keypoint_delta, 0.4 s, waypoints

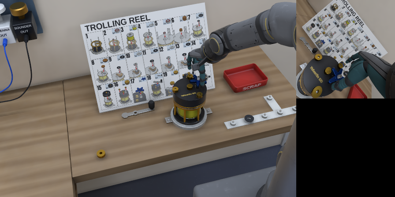R 109 678 778, 0 100 0, -40 0 92, 48, tips 14 -2 105, 13 81 105, 5 37 62. Base. Camera 1658, -4 70 71, 100 6 0

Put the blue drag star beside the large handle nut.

R503499501502500496498501504t499500499i500500500m500500500 B500500500
